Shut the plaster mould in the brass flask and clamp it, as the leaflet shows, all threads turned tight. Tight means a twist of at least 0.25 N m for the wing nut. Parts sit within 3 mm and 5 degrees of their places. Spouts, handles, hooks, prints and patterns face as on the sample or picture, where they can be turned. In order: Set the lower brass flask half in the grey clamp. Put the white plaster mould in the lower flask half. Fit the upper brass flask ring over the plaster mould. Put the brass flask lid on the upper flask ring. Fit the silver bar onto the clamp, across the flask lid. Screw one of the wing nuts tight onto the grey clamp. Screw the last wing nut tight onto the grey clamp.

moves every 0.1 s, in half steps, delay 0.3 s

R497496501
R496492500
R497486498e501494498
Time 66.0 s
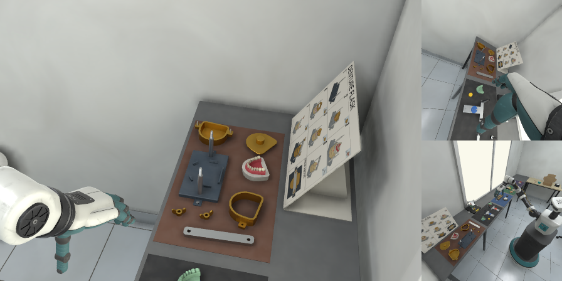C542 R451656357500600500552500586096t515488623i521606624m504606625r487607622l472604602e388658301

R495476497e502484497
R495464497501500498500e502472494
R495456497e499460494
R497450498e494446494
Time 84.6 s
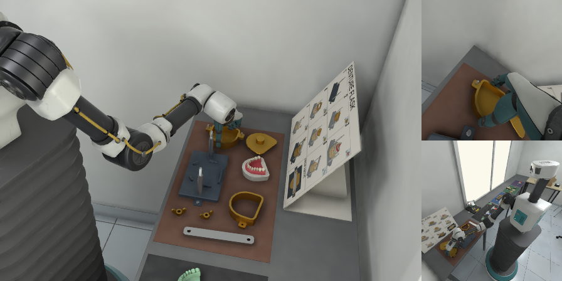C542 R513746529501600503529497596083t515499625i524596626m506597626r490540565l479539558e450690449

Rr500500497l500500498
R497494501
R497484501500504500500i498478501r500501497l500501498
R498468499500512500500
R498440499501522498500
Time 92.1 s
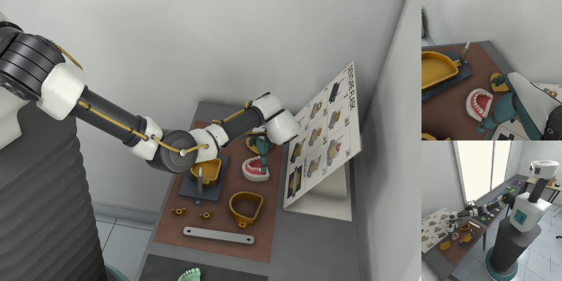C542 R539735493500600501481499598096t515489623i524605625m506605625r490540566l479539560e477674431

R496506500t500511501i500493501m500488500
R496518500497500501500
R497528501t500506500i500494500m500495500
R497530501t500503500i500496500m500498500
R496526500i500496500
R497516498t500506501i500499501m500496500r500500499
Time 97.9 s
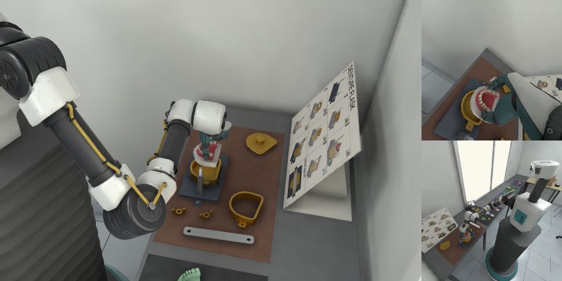C542 R501724486498600501518500598053t516514624i524579625m506583625r490543556l478541551e462679391

R499526502
R497522501
R499518502500500500500
R499510502
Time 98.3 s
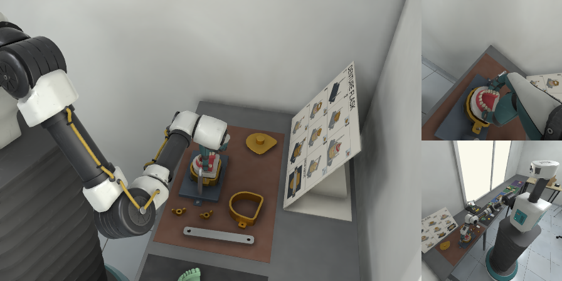C542 R500734487497600502516499599053t514514624i524578625m506584625r490543556l478542551e456685395

hold
Rt504540488
hold
hold
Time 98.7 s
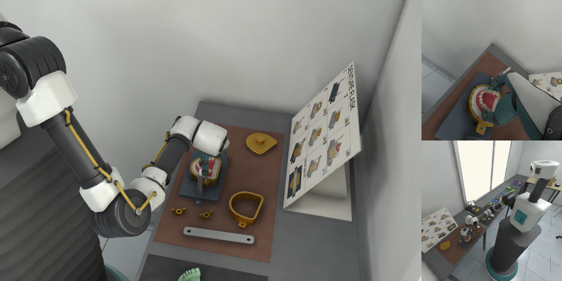C542 R500739486496600502516499599052t515513624i524578625m506583625r490543556l478542551e454686396

R499498502t501521497i499490499m500488498
R499494502t499500500i500500501m500499500
R500480500500508500500t500498500i500502500m500502500
R504464498500518500500t500497500i500504500m500504500
R517458485500538500500t500489499i500510499m500511500r500499502l500499501
R531464470499556497500t500486500i500514500m500514500r500497503l501498505
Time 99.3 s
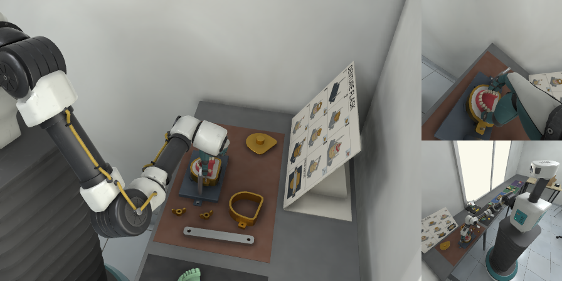C542 R500738487496600502516499599055t515511624i524579626m506584626r490543556l478542551e455686396

R544478457499566497500t500490500m500507500r500499505l500499503
R553492451499570497500t500497500m500500499r500499503l501499505
R557504449498570499500m500498500r500500502l500500503
R559510445498572499500r500500502
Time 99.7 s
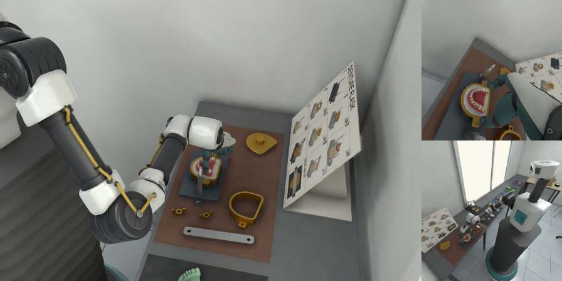C542 R505731482498600503544499590080t515500624i524592626m506596626r490541558l478540554e456683391

R559512445497572498500r500500502l500500502
R562514445497574498500r500500502
R561514446497574498500r500500502
R559514445497572498500r500500502
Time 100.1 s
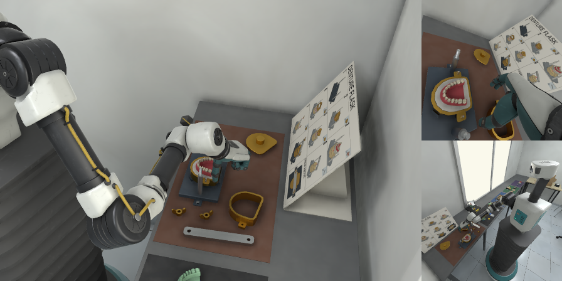C542 R517732472500600503581499558081t515499624i524594626m506595625r490541562l478540557e455681387

R552512453497564498500r500500502l501499501
R543510459498552499500
R530506472498538499500r500499501
R521502483498526499500
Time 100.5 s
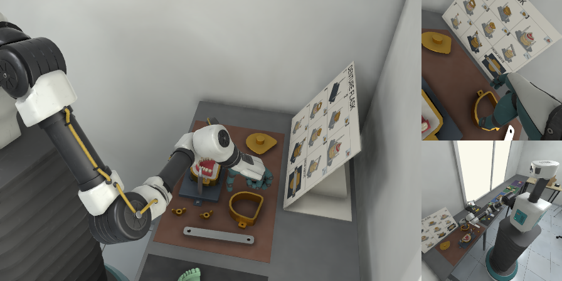C542 R529735460502600501599498513081t515499624i524594626m506595626r490541564l478540559e455684391

hold
R501498498
hold
hold
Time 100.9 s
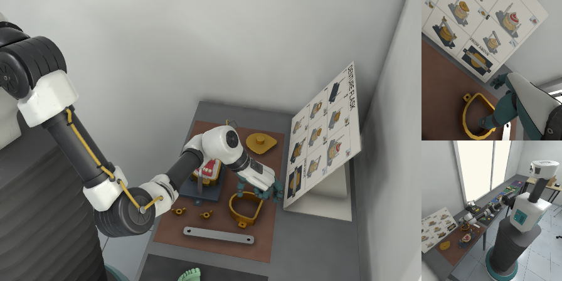C542 R535737455502600500599498489081t515499624i524594626m506595626r490540566l479539560e457685396

hold
B503503497
B510511487
B521521473
B531530461
B538537453
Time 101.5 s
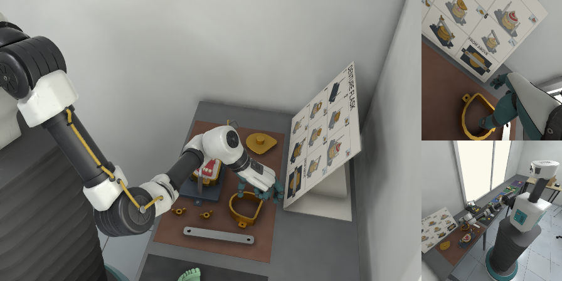C542 R536737455502600500599498487081t515499624i524594626m506595626r490540566l479539559e456685397

B541540449
B541540450
B536535455
B528528464
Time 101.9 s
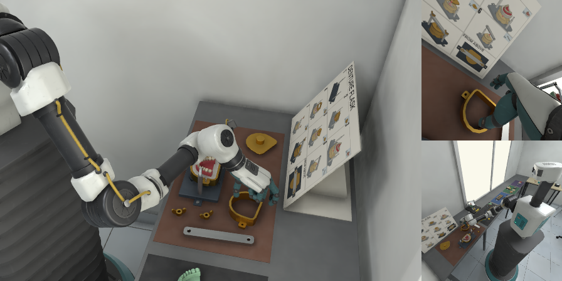C542 R532736454502600499597498477081t515499624i524594626m506595626r490540566l479539559e447686406

B519518476
B508507490
hold
hold
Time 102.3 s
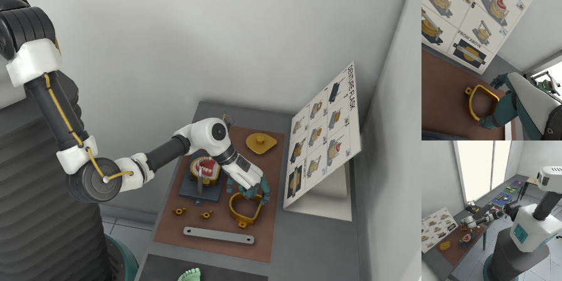C542 R528736456502600499594498465081t515499624i524594626m506595626r490540566l479539559e437685417

hold
hold
hold
hold
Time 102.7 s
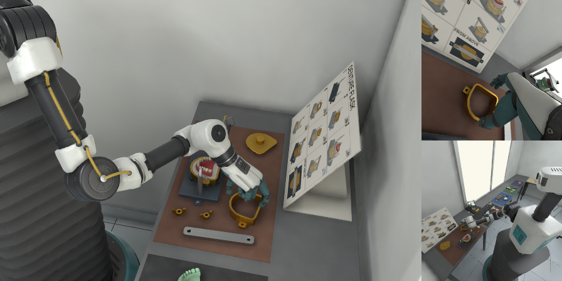C542 R527737454502600499593498462081t515499624i524594626m506595626r490540566l479539559e436685418

hold
hold
hold
hold
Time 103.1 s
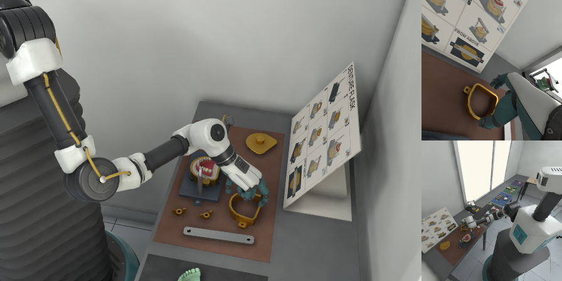C542 R527737455502600499593498462081t515499624i524594626m506595626r490540566l479539559e435685418

R500500504t500494500i500506500m500506500
R500504507500498500500t500489499i500512499m500511500
R501504506
hold
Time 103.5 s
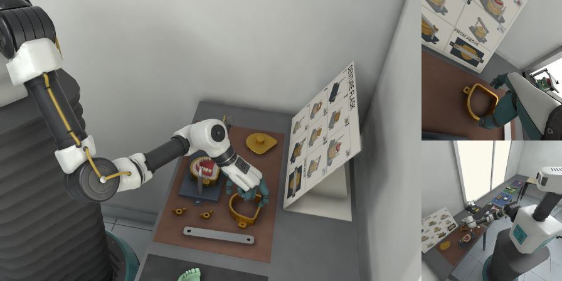C542 R527737454502600499593498462081t515499624i524594626m506595626r490540566l479539559e435685418

R499498502
Rm500501500
hold
hold
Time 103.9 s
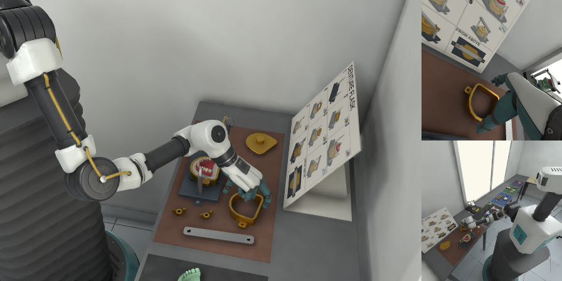C542 R527738455502600499593498463096t515488623i524606624m506606626r490540566l479539559e435686419

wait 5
R499510502
R499522502
R499534502
R500536500500502500500
R500532500
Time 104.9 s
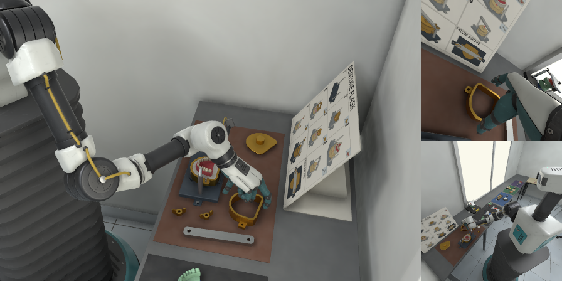C542 R527739455502600499593498463096t515488623i524606624m506606626r490540566l479539559e435686420

R499520502
R499508502
hold
R499498502
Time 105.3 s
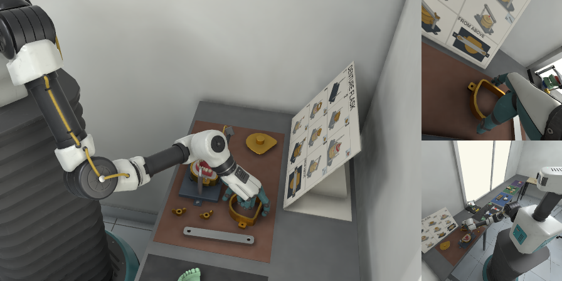C542 R527746455502600499593498462096t515488623i524606624m506606626r490540566l479539559e433689424

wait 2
Rt500511501i500484501m500488499
hold
Rt500512501i500489500m500489500
Rt501507502i500499501m500499501
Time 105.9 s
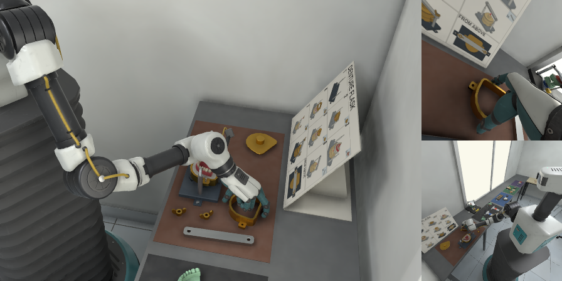C542 R527747455502600499593498462096t515488623i524606624m506606626r490540566l479539559e433689425

Rt501523503i499492502m500493501r500501498l500500498
Rt502539500i499483502m500485500r500500497
Rt502542498i498479501m500482499r500500497l501500497
Rt502541497i498476501m500480498r500500497
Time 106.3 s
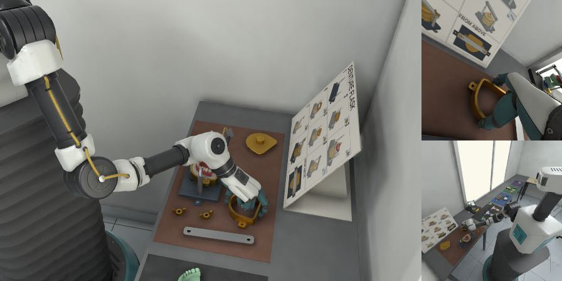C542 R527748455502600499593498462084t514496624i524595625m506595625r490540566l479539559e433689425

R500496500r500500497l501501498
R499494502r500500497l501501498
R498484503r500500497l500500498
R497470505l500500498
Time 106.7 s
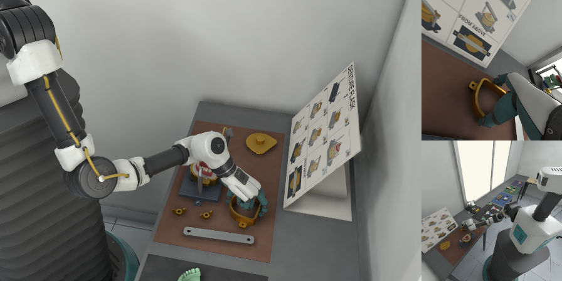C542 R527747455502600499593498462082t515500625i524596626m506596626r490540562l479539556e433689424

R487450516500496500500r500501497l500500498
R470432531500494500500
R456426550500492500500l500501498
R445430562500490500500
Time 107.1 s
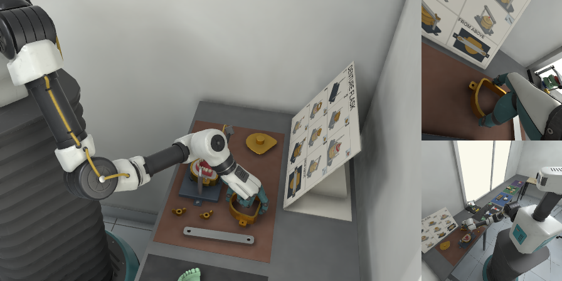C542 R527745455502600499593498462082t515500625i524596626m506596626r490540559l479540554e433689423

R437436571499488502500r499501499
R436438573499486502500
R439442572500486500500
R440444571500488500500r500502499l500501500
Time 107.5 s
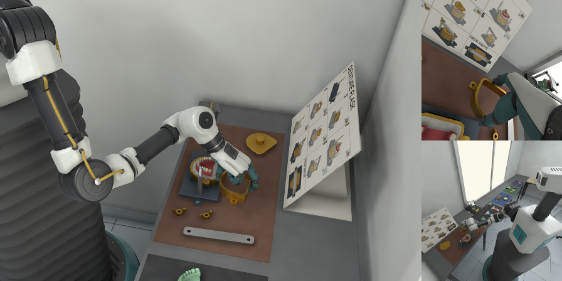C542 R518731465502600500595498468082t515500625i524596626m506596626r490541557l478541551e431689422

R445450562500490500500
R454458553500490500500
R465470539500492500500
R475482527
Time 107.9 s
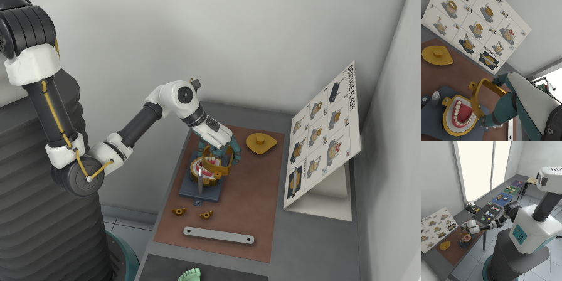C542 R506721479502600499597498477082t515500625i524596626m506596626r490543556l478542551e423696433

R485490516502498501500
hold
hold
hold
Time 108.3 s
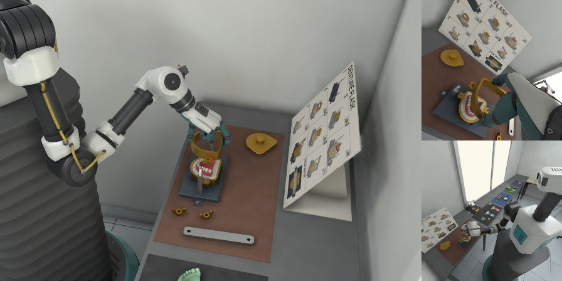C542 R499716486502600500598498481082t515500625i524596626m506596626r490543556l478542551e417700445

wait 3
R499512502
R498530503498500499500
R498550503
R498558503
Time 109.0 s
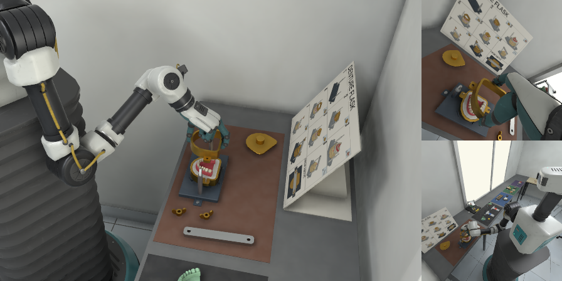C542 R499716487501600500598499481082t515500625i524596626m506596626r490543556l478542551e416700446

R498556503
R498546503
R499530502500500500500
R497520501
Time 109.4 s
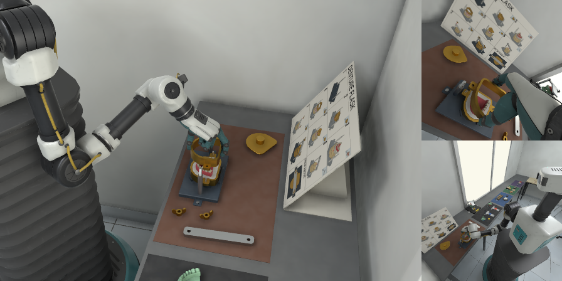C542 R499725487501600500598498481082t515500625i524596626m506596626r490543556l478542551e412701446

R497514501
R497514501
R499512502
R499510502
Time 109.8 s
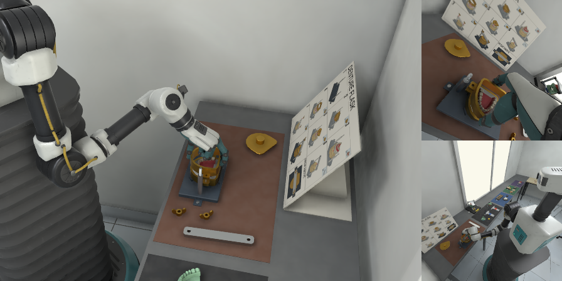C542 R499734487501600499598499481082t515500625i524596626m506596626r490543556l478542551e410701445

R499504502
hold
R499498502
hold
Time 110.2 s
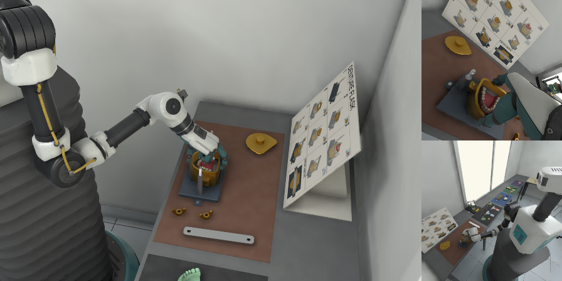C542 R499737487501600499598499481082t515500625i524596626m506596626r490543556l478542551e409701445

hold
Rt501520501i500488501m500490500
R499494502t500501500i500500501m500499500
R499478502t500498500i500502500m500502500
R501456503t500497500i500503500m500504500
R510430511500498500500t500493499i500507499m500509500r500499502l500499501
R520416520499494502500t500492498r500496503l500500503
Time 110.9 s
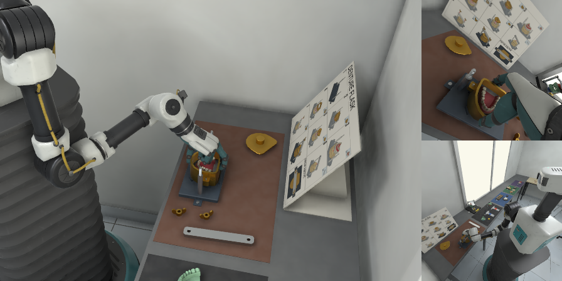C542 R499737487502600499598498481084t515498625i524597626m507597626r490543556l478542551e409701445

R543422540499488502500t500495499m500504500r500499505l500499504
R566442557499480502500r500499504l501497504
R586466573500474500500t501499500r500501505l501498505
R594484580500472500500r500499505
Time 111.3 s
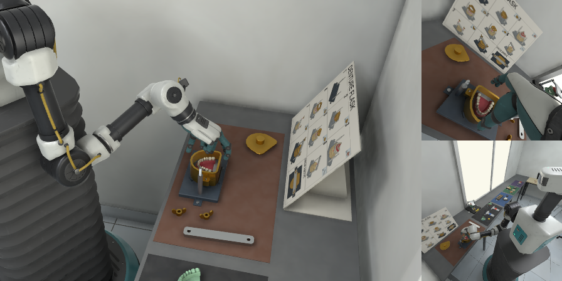C542 R500728488502600500598498482096t515492624i524603625m507604626r490542557l478541552e414701447

R596494584500472500500
R594498582500472500500r500500502l500500501
R594506582500472500500r500500501
R590518578501472498500
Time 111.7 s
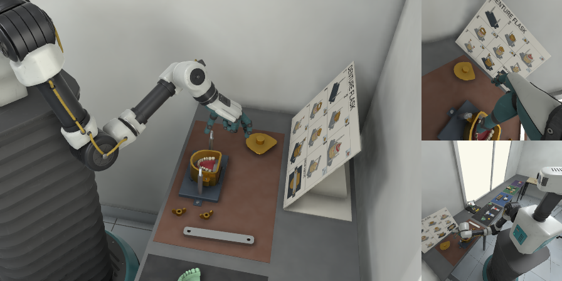C542 R514718500501600499600499497096t515489623i524605625m507606626r490541563l478539558e430697459

R573540564501478498500
R552562548501484498500
R529574528501490498500
R510570514
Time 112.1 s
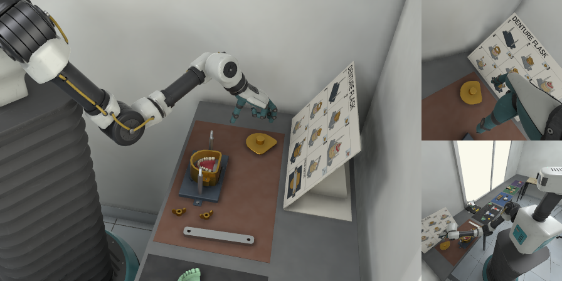C542 R534719516499600499599501516096t515488623i524605625m507606626r490540566l478539559e445688474

R499556502
R496536500501500498500
R496518500
hold
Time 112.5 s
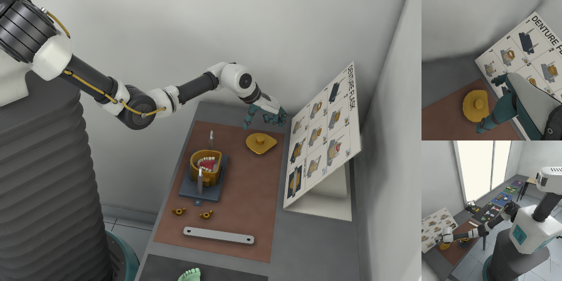C542 R544733525500600499596501527096t515488623i524605625m507606626r490540566l478539559e450683481

hold
hold
hold
hold
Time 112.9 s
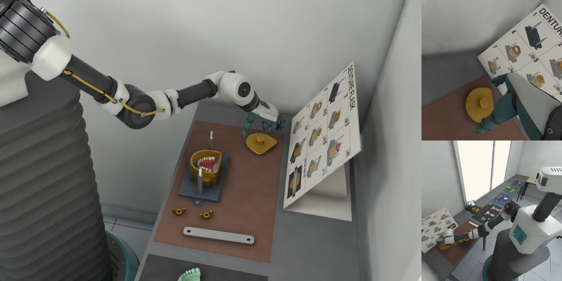C542 R544738525500600499596500527096t515488623i524605625m507606626r490540566l478539559e450683481

R497494498
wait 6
R498506499t500511501i500486501m500489500
R497518498
R497530498t500513501i500488500m500489500
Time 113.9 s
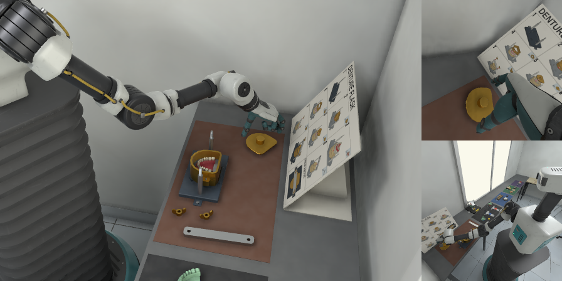C542 R544738525500600500596500527096t515488623i524605625m507606626r490540566l478539559e449683481

R497534501t499511500i500490500m500489500
R497528501t500512500i500489500m500489500
R497518501t500511500i500489500m500488500
Rt500511500i500491500m500488500
